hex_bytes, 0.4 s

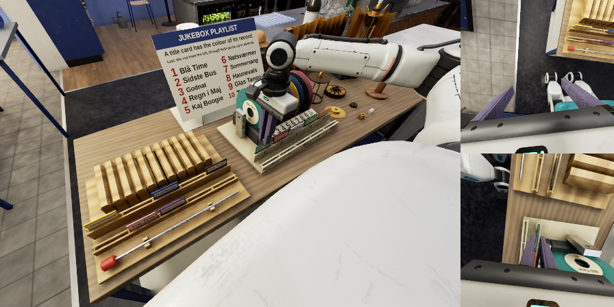R 111 415 432, 0 100 0, -57 0 82, 13. L -343 239 -109, 0 100 0, 68 0 74, 128. Base. Head -41 49. Camera 1301, 0 75 66, 100 0 0

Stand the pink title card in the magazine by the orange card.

B9E7E46F27FE80180EDC8800800800800800800000800800800800800
